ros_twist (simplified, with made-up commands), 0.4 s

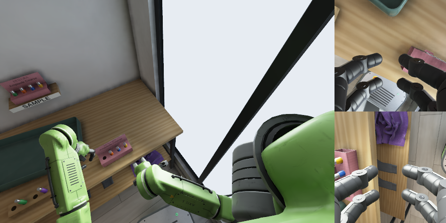R 325 -11 115, 44 9 -89, -88 -17 -45, 30, tips 19 -23 146, 18 23 147, -18 23 146, -18 -23 147. L 472 218 137, 14 9 -99, 58 -81 1, 20, tips 18 18 147, 18 -18 147, -18 -18 147, -18 17 147. Base. Camera 100 -29 808, 56 -25 -79, -40 -92 0

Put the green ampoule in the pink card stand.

right_twist: {linear: {x: 0.000, y: 0.000, z: 0.000}, angular: {x: 0.00, y: 0.00, z: 0.00}}
right_gripper: {position: 0.030}
right_thumb: {thumb_x: 0.000, thumb_y: 0.000, thumb_z: 0.000}
right_index: {index_x: 0.000, index_y: 0.000, index_z: 0.000}
right_middle: {middle_x: 0.000, middle_y: 0.000, middle_z: 0.000}
right_ring: {ring_x: 0.000, ring_y: 0.000, ring_z: 0.000}
left_twist: {linear: {x: -0.039, y: 0.235, z: -0.026}, angular: {x: 0.00, y: 0.00, z: 0.00}}
left_gripper: {position: 0.020}
left_thumb: {thumb_x: 0.000, thumb_y: 0.000, thumb_z: 0.000}
left_index: {index_x: 0.000, index_y: 0.000, index_z: 0.000}
left_middle: {middle_x: 0.000, middle_y: 0.000, middle_z: 0.000}
left_ring: {ring_x: 0.000, ring_y: 0.000, ring_z: 0.000}
cmd_vel: {linear: {x: 0.000, y: 0.000}, angular: {z: 0.000}}
